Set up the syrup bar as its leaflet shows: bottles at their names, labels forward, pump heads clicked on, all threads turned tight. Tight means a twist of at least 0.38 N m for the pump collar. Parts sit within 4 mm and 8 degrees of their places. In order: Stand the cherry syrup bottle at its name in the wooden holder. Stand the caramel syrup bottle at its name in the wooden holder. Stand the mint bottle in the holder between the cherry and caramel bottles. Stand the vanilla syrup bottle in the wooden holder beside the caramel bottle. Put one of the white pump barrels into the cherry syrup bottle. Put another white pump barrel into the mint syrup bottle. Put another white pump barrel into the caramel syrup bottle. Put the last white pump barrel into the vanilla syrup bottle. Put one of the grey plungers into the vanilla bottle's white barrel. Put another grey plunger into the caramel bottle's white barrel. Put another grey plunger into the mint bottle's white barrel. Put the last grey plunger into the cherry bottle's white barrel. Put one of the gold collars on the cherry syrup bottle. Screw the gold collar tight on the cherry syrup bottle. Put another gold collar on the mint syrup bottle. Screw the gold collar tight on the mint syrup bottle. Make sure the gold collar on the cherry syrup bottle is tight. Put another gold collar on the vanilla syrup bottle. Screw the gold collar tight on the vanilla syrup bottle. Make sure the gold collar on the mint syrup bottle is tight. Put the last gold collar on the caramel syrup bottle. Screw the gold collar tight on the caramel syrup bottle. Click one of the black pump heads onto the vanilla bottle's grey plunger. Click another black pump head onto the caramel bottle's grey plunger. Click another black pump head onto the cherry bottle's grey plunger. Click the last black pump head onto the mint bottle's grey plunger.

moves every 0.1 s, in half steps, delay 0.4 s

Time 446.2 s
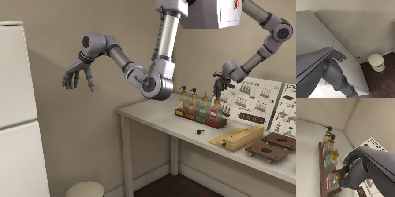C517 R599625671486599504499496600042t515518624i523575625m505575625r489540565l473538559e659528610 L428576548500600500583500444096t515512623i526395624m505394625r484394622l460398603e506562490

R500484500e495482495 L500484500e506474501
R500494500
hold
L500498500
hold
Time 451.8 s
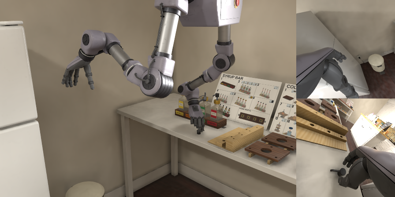C517 R567668642500600500516500401038t515521624i523573625m505573625r489540566l473537559e594565619 L428574548500600500583500444096t515512623i526395624m505394625r484394622l460398603e506560490

Rt500503500i500496500m500496500
Rt500503500i500496500m500496500
Rt500503500i500496500m500496500
Rt500504500i500496500m500496500
Ri500496500m500496500
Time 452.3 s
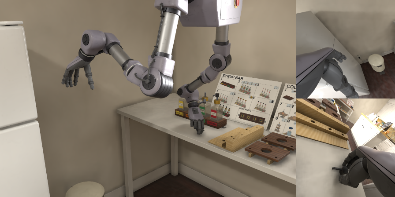C517 R567670642500600500516500401027t515525624i522567625m505567625r489540566l473537559e590565620 L428574548500600500583500444096t515512623i526395624m505394625r484394622l460398603e506560490

Rt500504500i500495500m500496500
Rt500499500i500501500m500496500
Rt500508498i500497499m500498499
Rt502522492i499490496m500492495r500500497l500500498
Rt503528489i499487495m500490494
Rt503525491i499487495m500489495r500500497l500500497
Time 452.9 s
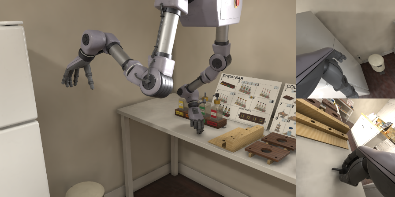C517 R567670642500600500516500401018t515529624i522561626m505561625r489540566l473537559e590565620 L428574548500600500583500444096t515512623i526395624m505394625r484394622l460398603e506560490

Ri499486495m500488495r500500497
Rt503525491l500500498
Rt503526490i499486495m500487494r500500497l500500498
Ri499485495r500500497l500500498
Rt503527489l500500498
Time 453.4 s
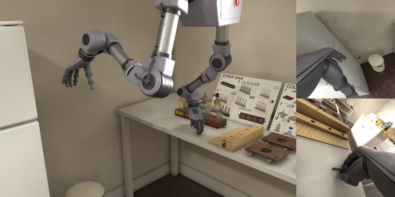C517 R567670642500600500516500401014t515532623i522561625m505560624r489540563l473537557e590565620 L428574548500600500583500444096t515512623i526395624m505394625r484394622l460398603e506560490

R500496500m500486494r500501497l500501498
R500474500t503528488l500501498
R500444502t503529488i499484494m500486493
R503416503t504531486i499483493m500485492r500501499l500501499
R503396505t505533484i498481492m500483491l500501499
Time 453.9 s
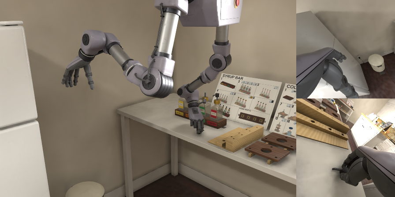C517 R567670642500600500516500401014t515532624i522561625m505560625r489540559l473537554e590565620 L428574548500600500583500444096t515512623i526395624m505394625r484394622l460398603e506560490

R505386507r500502499
R502382509l500501499
R505386513t504533485
R508392520498504500500
R512416527500528500500
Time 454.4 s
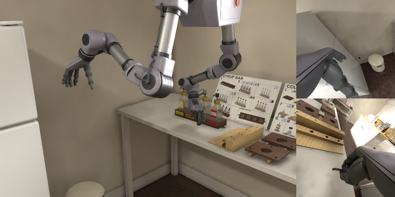C517 R567654642500600500516500401013t515532623i522560625m505560625r488542556l472539552e604564616 L428574548500600500583500444096t515512623i526395624m505394625r484394622l460398603e506560490

R513438532500556502500
R515456534498574502500
R513468536498578502500
R512476538498580502500
R514482540498580502500
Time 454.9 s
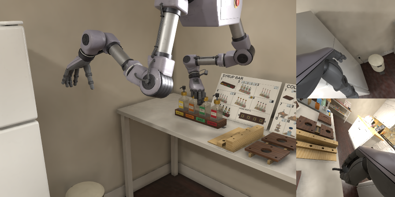C517 R569625648500600501502501400013t515532623i522560625m505560625r488543555l472540551e629552628 L428574548500600500583500444096t515512623i526395624m505394625r484394622l460398603e506560490

R514486540500580502500
R514490540500580502500
R516494538502578502500
R514496538502576502500
R513496536502576502500
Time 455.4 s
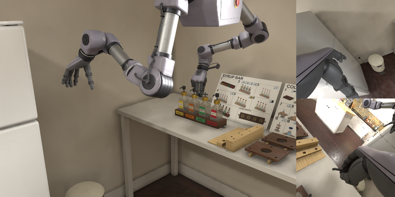C517 R573618657501600500438501422013t515532623i522560625m505560625r488543555l472540551e647525648 L428574548500600500583500444096t515512623i526395624m505394625r484394622l460398603e506560490

R513496536502574502500
R513496534502570502500
R511496531502568502500
R511496531502566500500
R511496531502566500500
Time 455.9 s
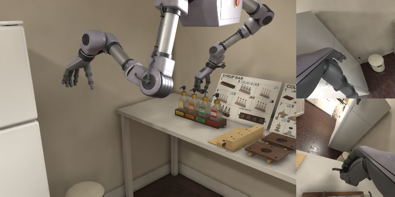C517 R576616667501600500402501480013t515532623i522560625m505560625r488543555l472540551e654510652 L428574548500600500583500444096t515512623i526395624m505394625r484394622l460398603e506560490

R513496534502568500500
R514496536502570500500
R514496540502574500500
R515494544502576502500
R515496544502576500500
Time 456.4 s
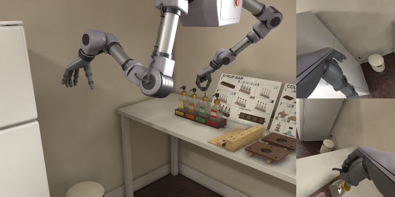C517 R579615674501600499406501533013t515532623i522560625m505560625r488543555l472540551e658515640 L428574548500600500583500444096t515512623i526395624m505394625r484394622l460398603e506560490

R512506538502560500500
R507516522502542500500
R504516509502524498500
R503510505500512498500t506533485
R502504502
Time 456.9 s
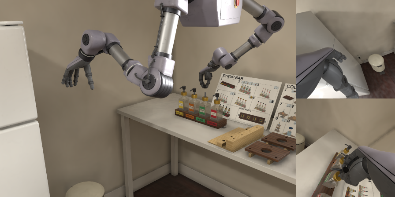C517 R583613686500600499451501587013t515532623i522560625m505560625r488543555l472540551e656523632 L428574548500600500583500444096t515512623i526395624m505394625r484394622l460398603e506560490

hold
hold
hold
hold
R500508502505500507500
